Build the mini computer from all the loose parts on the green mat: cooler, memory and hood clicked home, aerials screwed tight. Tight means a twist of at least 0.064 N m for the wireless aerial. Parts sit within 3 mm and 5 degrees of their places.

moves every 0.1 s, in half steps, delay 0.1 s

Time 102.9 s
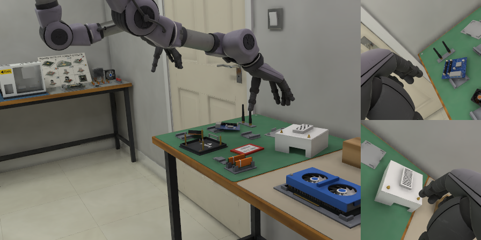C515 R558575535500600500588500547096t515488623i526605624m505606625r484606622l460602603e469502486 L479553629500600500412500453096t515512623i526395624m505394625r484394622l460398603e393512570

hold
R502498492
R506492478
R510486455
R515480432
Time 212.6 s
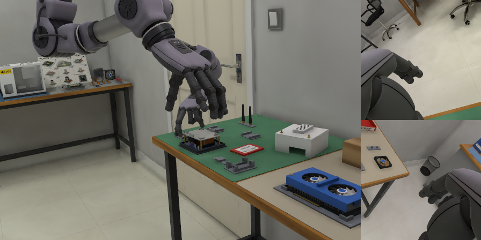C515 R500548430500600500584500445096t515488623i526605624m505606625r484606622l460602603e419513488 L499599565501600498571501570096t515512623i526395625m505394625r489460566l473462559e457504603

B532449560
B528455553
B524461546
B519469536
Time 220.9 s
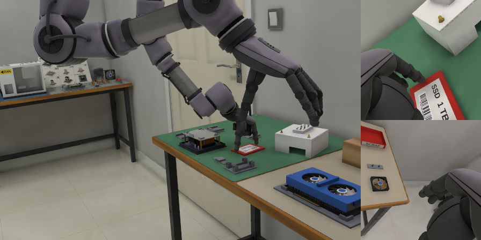C515 R534548406500600500596500471096t515488623i526605624m505606625r484606622l460602603e437513443 L547618570501600502423502436054t515500626i525406628m505456567r488459560l473461554e471513564

Lt500503498i500495498
Lt500503498i500497498m500500506
Lt500499499i500502499r500500501
L500498500t500506500i500496500
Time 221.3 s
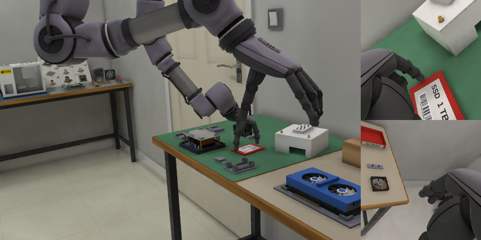C515 R534548406500600500596500471096t515488623i526605624m505606625r484606622l460602603e437513443 L547618570501600502423502436058t515503624i525403626m505456574r489460566l473462559e471513564

L500494500t500509499i501492499
L500490500t500509499i501492499
L500484500
L500480500
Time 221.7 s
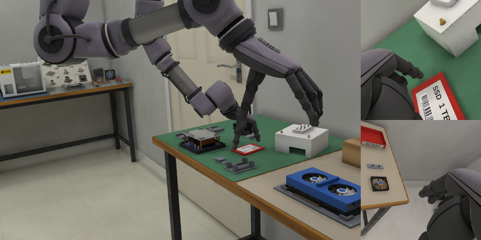C515 R534548406500600500596500471096t515488623i526605624m505606625r484606622l460602603e437513444 L547616570501600502423502436070t515511623i526396625m505456574r489460566l473462559e470513564

L500482500
L500488500
hold
hold
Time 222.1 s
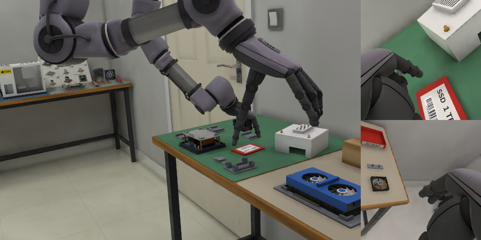C515 R534548406500600500596500471096t515488623i526605624m505606625r484606622l460602603e437513444 L547613570501600502423502436071t515512623i526395625m505456574r489460566l473462559e467512564

hold
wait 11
L500500502500502498500
L502500501
L503498503
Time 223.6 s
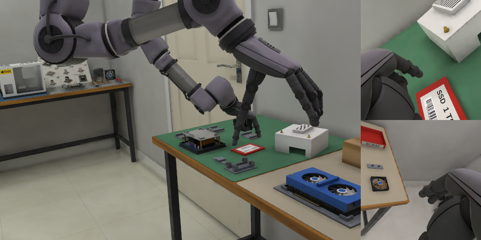C515 R534548406500600500596500471096t515488623i526605624m505606625r484606622l460602603e437513444 L547613570502600502423502436071t515512623i526395625m505456574r489460566l473462559e467512564

hold
L502498501500502500500
hold
hold
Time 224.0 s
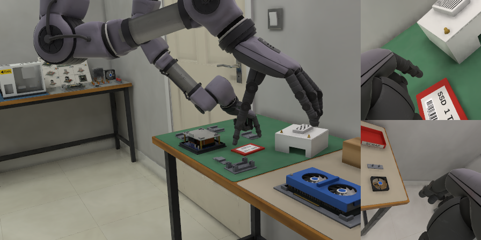C515 R534549406500600500596500471096t515488623i526605624m505606625r484606622l460602603e437513444 L548612571502600502422502437071t515512623i526395625m505456574r489460566l473462559e467512565

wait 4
L500508500
L500518500498498500500
L500532500
L500542502
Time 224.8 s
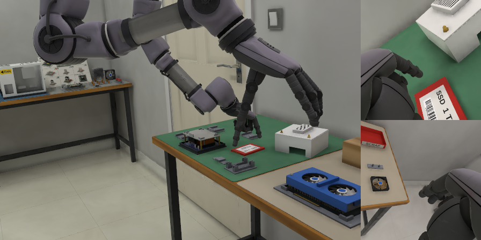C515 R534549406500600500596500471096t515488623i526605624m505606625r484606622l460602603e437513444 L548614571502600501423502437071t515512623i526395625m505456574r489460566l473462559e468513565

L500536502
L500522500t500494501i499505501
L498510499t500491501i499508501
Lt500491501i499507501
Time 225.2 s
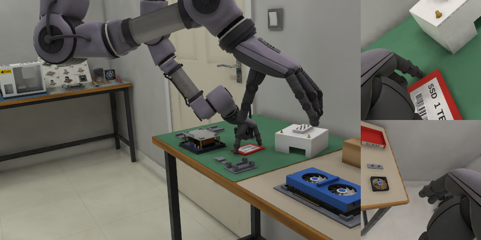C515 R534548406500600500596500471096t515488623i526605624m505606625r484606622l460602603e437513444 L548621571502600501423502437070t515511623i526396625m505456574r489460566l473462559e475514564

Lt501494502i500503501
L500504502t500490502i499508502m500500498r500500498l500500499
L499510502m500500497r500500497l500500497
L496516499m500500497r500500497
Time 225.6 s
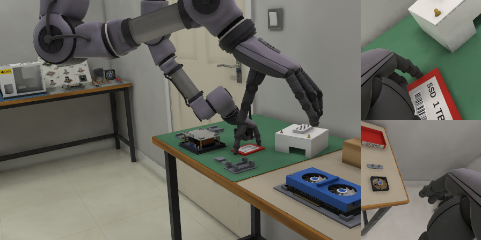C515 R534549406500600500596500471096t515488623i526605624m505606625r484606622l460602603e437513444 L548621571501600500423501436068t515511623i525399625m505456574r489460565l473462559e475514564

Lt501488503m500500497r500500497
Lm500500497r500500497l500500498
hold
Lm500500497r500499498l500499498
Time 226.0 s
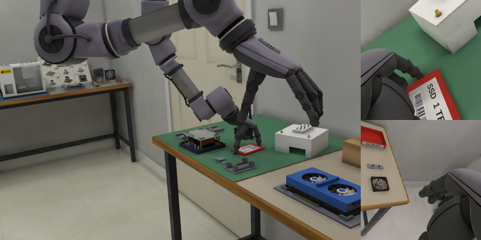C515 R534549406500600500596500471096t515488623i526605624m505606625r484606622l460602603e437513444 L548621571502600500423502436069t514512623i525400626m505456570r489460561l473462556e475514564

Lt501486503i499509502
Lt501481503i499513502m500500497r500499498l500499498
Lt501480503i499514502m500500497r500499498
L496510499i499515502r500499498l500499498
L496502499t501479504m500499498r500499498l500499498
L496498499r500499498
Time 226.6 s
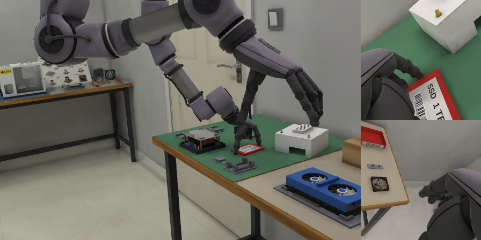C515 R534549406500600500596500471096t515488623i526605624m505606625r484606622l460602603e437513444 L548621571502600500423502436068t514511623i525400625m505456565r488458558l473461553e475514564

L498492500
L500484500
L500478500t503483503m500500499
L500484500
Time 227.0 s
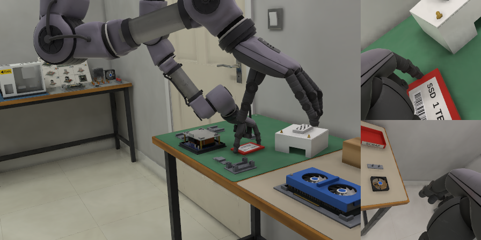C515 R534548406500600500596500471096t515488623i526605624m505606625r484606622l460602603e437513444 L548620571502600501423502436066t513509624i525400625m505455563r488457556l472460551e473514564

hold
hold
hold
L498490500500498500500
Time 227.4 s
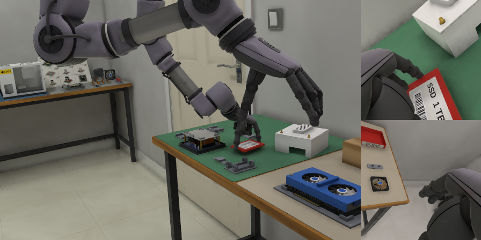C515 R534548406500600500596500471096t515488623i526605624m505606625r484606622l460602603e437513443 L548618571502600501423502437067t514509624i525400625m505455563r488457556l472460551e471513565

L495476503500494500500
L482460509500480500500
L468448514500466500500
L450444521500448500500
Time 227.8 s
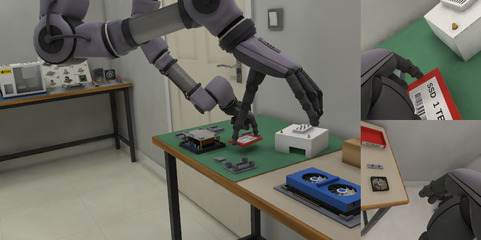C515 R534548406500600500596500471096t515488623i526605624m505606625r484606622l460602603e437513443 L545611572502600501430502429067t514509624i525400625m505455563r488457556l472460551e467512564

L437446526500434500500
L427460531500422500500t501483503
L425478531500418500500
L426490533500418500500
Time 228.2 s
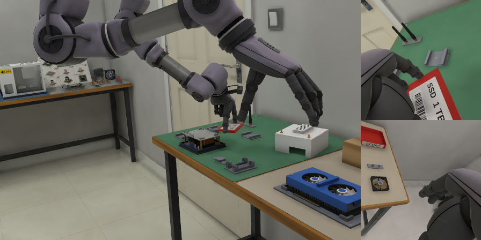C515 R534548406500600500596500471096t515488623i526605624m505606625r484606622l460602603e437513443 L533602577502600500465501406067t514509624i525400625m505455563r488457556l472460551e456509563

L424498534500416502500
L424504534500418502500
L430508532500424502500
L443512527500436500500
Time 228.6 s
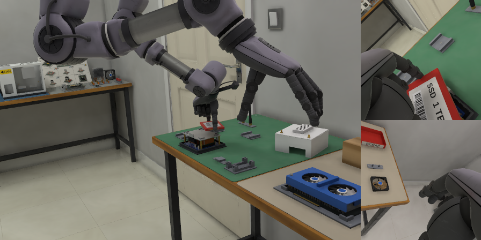C515 R534548406500600500596500471096t515488623i526605624m505606625r484606622l460602603e437513443 L515601585501600500531500405066t513509624i525400625m505455563r488457556l472460551e455509564

L458516521502452500500
L474518513502470501500
L487516507500484502500
L497510503
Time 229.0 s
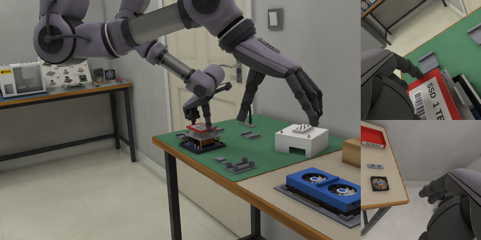C515 R534548406500600500596500471096t515488623i526605624m505606625r484606622l460602603e437513443 L507604588501600501559500419066t513509624i525400625m505455563r488457556l472460551e456509568

hold
hold
hold
L502502500
L501506498
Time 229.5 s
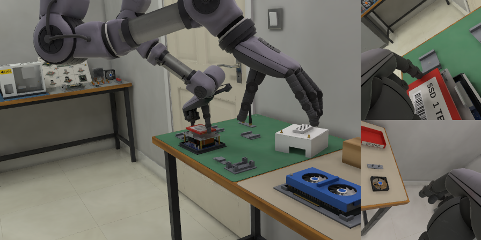C515 R534548406500600500596500471096t515488623i526605624m505606625r484606622l460602603e437513444 L507605589501600501560500420066t513509624i525400625m505455563r488457556l472460551e457509568

L503512497
L503516497
L502514500t503484503i499516503
L500508500
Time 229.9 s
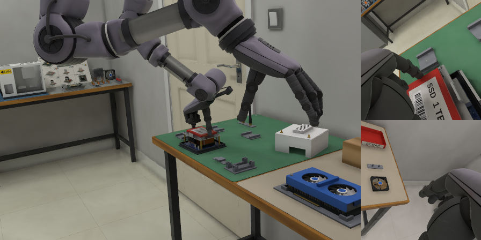C515 R534548406500600500596500471096t515488623i526605624m505606625r484606622l460602603e437513444 L508608588501600501560500420066t513509624i525400625m505455563r488457556l472460551e459510567

hold
L500502500
hold
hold
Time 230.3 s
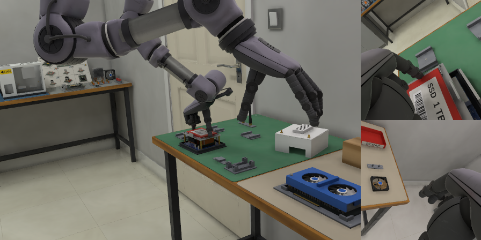C515 R534548406500600500596500471096t515488623i526605624m505606625r484606622l460602603e437513444 L508609588501600501560500420067t514509624i525399626m505455563r488457556l472460551e459510567

Lt501488502i499513502
L500498500t500496501i500504501
L500494500t500501500i500499500
L500486500
L500472500i500499500
L500462500t500502499i500498499m500501503r500501502l500501502
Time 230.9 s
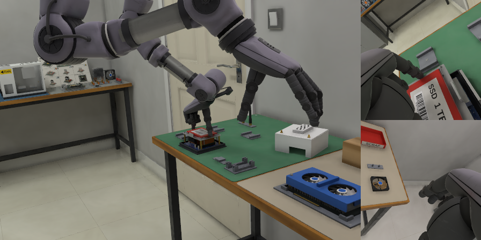C515 R534549406500600500596500471096t515488623i526605624m505606625r484606622l460602603e437513444 L508607588501600501560500420069t514510624i526398626m505455563r488457556l472460551e458510567

L498466500t500503499i500497499m500501507r500501505l500501504
L500476500t501503499m500502507r500501505l500501505
L500488500t501501500m500501507r500501506l500501505
Lm500500505r500501505l500501504
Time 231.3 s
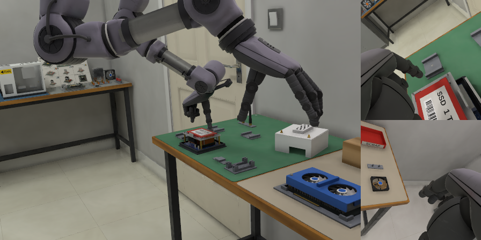C515 R534549406500600500596500471096t515488623i526605624m505606625r484606622l460602603e437513443 L507600588501600501560500420072t514513623i526395625m505457569r488458560l473461555e454508568

Lr500501504l500501503
Lm500499502
hold
Lm500500505r500500501
Lm500495523
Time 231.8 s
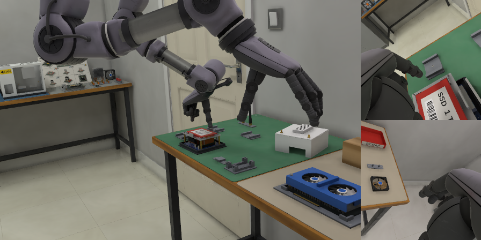C515 R534548406500600500596500471096t515488623i526605624m505606625r484606622l460602603e437513444 L507600588501600501560500420072t515512623i526395625m505456574r489460565l473463559e454508569

Lm500476542
Li500499500m500445544
Lm500444528
Lm500463508
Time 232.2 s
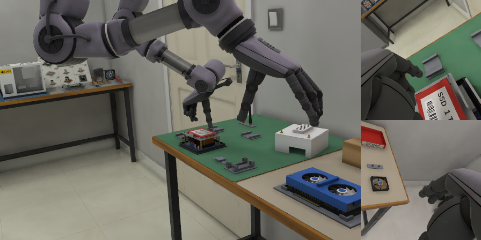C515 R534549406500600500596500471096t515488623i526605624m505606625r484606622l460602603e437513444 L508600588501600501560500420083t515512623i526395624m505434617r489460566l473463559e454508569

Lm500483500
hold
L502500500t500498500i500502500m500503500
L510500498500508500500t500495501i499505501m500509500
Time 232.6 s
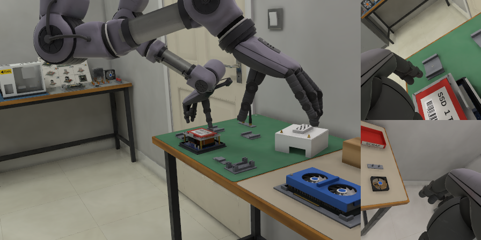C515 R534549406500600500596500471096t515488623i526605624m505606625r484606622l460602603e437513444 L508600588501600501560500420096t515512623i526395625m505395625r489460566l473463559e454508569

L521498495500520500500t500492501i499508500m500512500
L537498491500538500500t500491501i499508499m500511500
L552498487500552500500t500490501m500511500
L568496483500566500500t500489500i499506499m500511500
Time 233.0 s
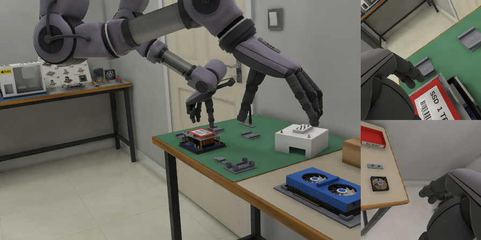C515 R534549406500600500596500471096t515488623i526605624m505606625r484606622l460602603e437513444 L512600587501600501547500412083t515504624i525406626m505406625r489460566l473463559e455508567

L576494481500574500500t500489500i499507500m500505500
L582494481500580500500t500490500m500505500
L581496479500580500500t500496500i499506500m500503500
L584494481500582500500t500496500i500505500
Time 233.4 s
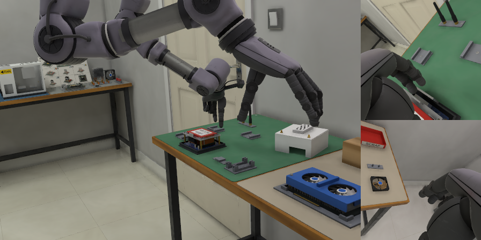C515 R534548406500600500596500471096t515488623i526605624m505606625r484606622l460602603e437513444 L528599583500600500496500400062t515492624i524414625m505416625r489460566l473463559e457509564

L580494482500578498500i500502500m500502500
L582494481500580498500t499500500i500501500m500501500
L581494479500582500500t500499500i500501500
L582494481498580500500t500495500i500504500m500503500r500500499l500500499
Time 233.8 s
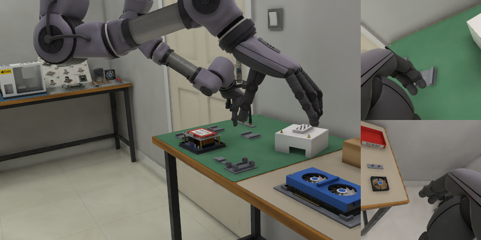C515 R534549406500600500596500471096t515488623i526605624m505606625r484606622l460602603e437513444 L545598579500600501441500420055t515488624i524417625m505419625r489460566l473463559e460510568

L582494481498580499500t500499500i500501500m500499500r500501500l500500501
L584494481498580499500m500499500
L582494481498580500500l500500501
L580492482500576500500
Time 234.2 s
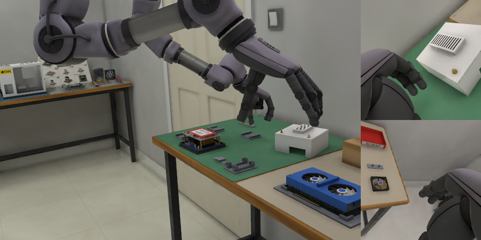C515 R534549406500600500596500471096t515488623i526605624m505606625r484606622l460602603e437513444 L560597575500600500408500460052t515486625i524420625m505419625r489460566l473463559e468511574

L578492482500574500500r500499500
L578494482500576500500
L576494483500574500500
L570494482498572500500
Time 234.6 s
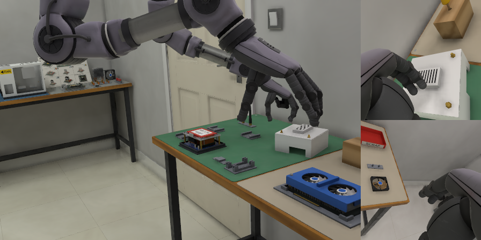C515 R534548406500600500596500471096t515488623i526605624m505606625r484606622l460602603e437513444 L579596570499600501402499522054t515487625i524419625m505418625r489460566l473463560e484512579

L564494482498564500500
L548496488498550500500
L531498492498534500500
L516498496500518500500
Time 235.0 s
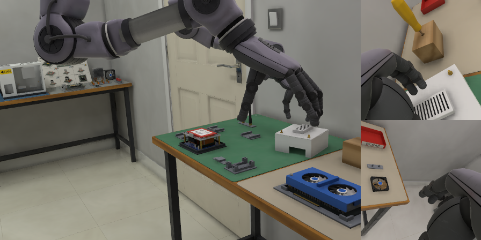C515 R534548406500600500596500471096t515488623i526605624m505606625r484606622l460602603e437513444 L593595567500600500422500563054t515487625i524419625m505418625r489460566l473463560e504509581

hold
hold
hold
L500510498
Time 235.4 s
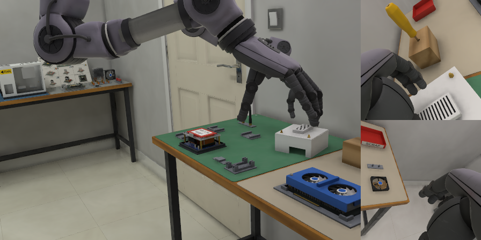C515 R534549406500600500596500471096t515488623i526605624m505606625r484606622l460602603e437513444 L595594566500600500428500569054t515487625i524419625m505418625r489460566l473463560e508508581

L500520498
L500536498500502500500
L500546498t500498500i500502500m500502500
L500538498t500495500i500505500m500505500
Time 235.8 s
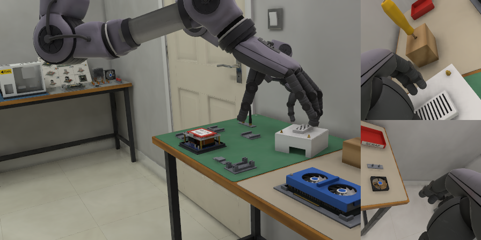C515 R534549406500600500596500471096t515488623i526605624m505606625r484606622l460602603e437513444 L595597566500600500428500569054t515487625i524419625m505418625r489460566l473463560e511508579

L500524498
Lt500495500i500505500m500505500
L500504500t500496500i500505500m500505500
Lt500496500i500505500m500505500
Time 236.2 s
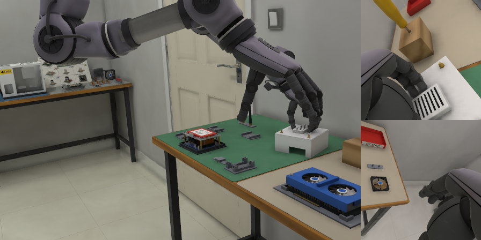C515 R534548406500600500596500471096t515488623i526605624m505606625r484606622l460602603e437513444 L595604565500600500428500570045t515483625i523424625m505424625r489460566l473463560e516507576

Lt500496500i500505500m500505500
Lt500495500i500505500m500505500
Lt500494500i500500499m500500499
Lt500494500i500499500m500499500
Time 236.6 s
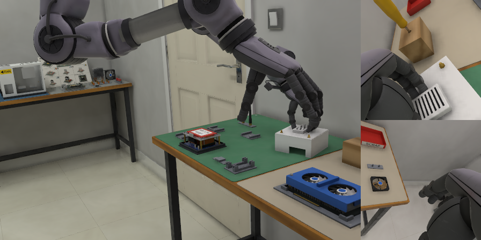C515 R534549406500600500596500471096t515488623i526605624m505606625r484606622l460602603e437513444 L595604565500600500428500570039t515483625i523428626m505428626r489460566l473463560e516507576

Lt500493500
Lt500493499
Lt500492499
hold
Lt500491498i500505499m500504499l500500499
L498502499t502475493i499513497m500512496r500500497l500500498
L500494498t504461485i498520495m500519493l500500497
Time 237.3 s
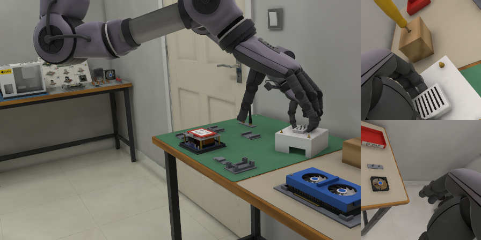C515 R534549406500600500596500471096t515488623i526605624m505606625r484606622l460602603e437513444 L595604566500600500428500570038t515479625i523426626m505426626r489460566l473463560e516507576

L498482500500498500500t505458483i498522494m500521492r500500497
L491468504500490500500t505459483r500500497l500500497
L479460507500480500500
L461458510500464500500r500500497l500500498
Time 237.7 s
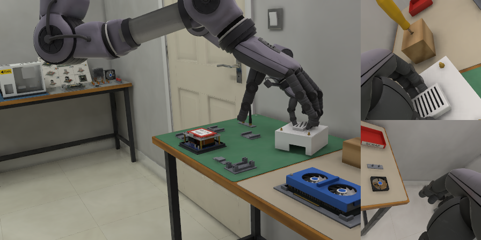C515 R534548406500600500596500471096t515488623i526605624m505606625r484606622l460602603e437513443 L594601566500600500426500567034t514477624i523428625m505428625r489460562l473463557e511508578

L446460514500450500500r500500497l500500498
L430468516498436500500
L420474518500424500500r500499497l500499498
L419478521500422498500
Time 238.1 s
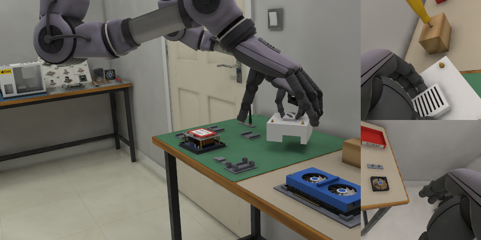C515 R534548406500600500596500471096t515488623i526605624m505606625r484606622l460602603e437513443 L583593569499600500407499538034t514476624i523428625m505428625r489459559l473463554e488511582

L419478521500422498500
L417478521500420500500r500499499l500499498
L415480522500418500500
L417482521502420500500
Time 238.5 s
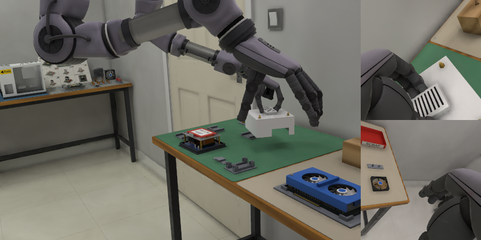C515 R534549406500600500596500471096t515488623i526605624m505606625r484606622l460602603e437513443 L565587573499600499402499480034t514476624i523428625m505428625r488458557l473461552e466510578

L419486521502422501500
L419492521500420502500
L415496522500418502500
L415500521500420502500
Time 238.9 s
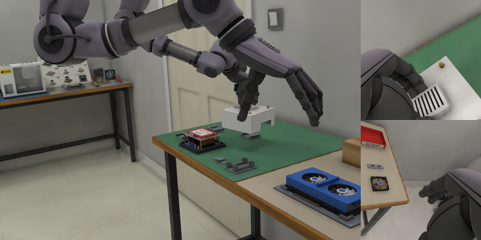C515 R534548406500600500596500471096t515488623i526605624m505606625r484606622l460602603e437513444 L548584578500600499430499429034t514476624i523428625m505428625r488458556l472461551e454507572

L415500522500420502500
L417502521500422502500
L415502522500420502500
L415504521501420504500
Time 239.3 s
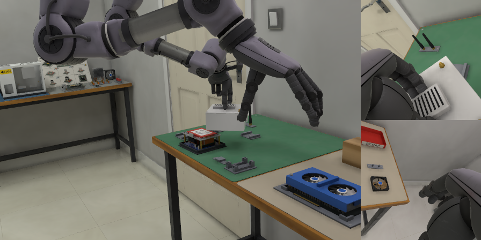C515 R534548406500600500596500471096t515488623i526605624m505606625r484606622l460602603e437513444 L530584583501600499481499402034t514476624i523428625m505428625r488458556l472461551e449506567

L419506521499422504500
L432508517499436504500
L446510514500448502500
L463510509500464502500t507459482i498522493r500499499l500499500
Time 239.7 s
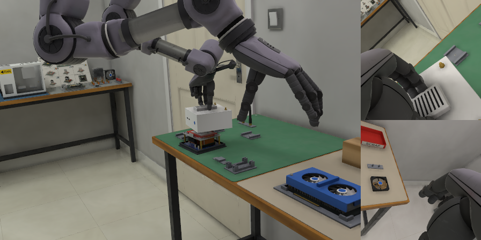C515 R534549406500600500596500471096t515488623i526605624m505606625r484606622l460602603e437513443 L513584587501600499535499406034t514476624i523428625m505428625r488458556l472461551e447504569

L478510503499480502500
L490506502
hold
L500500500500500502500
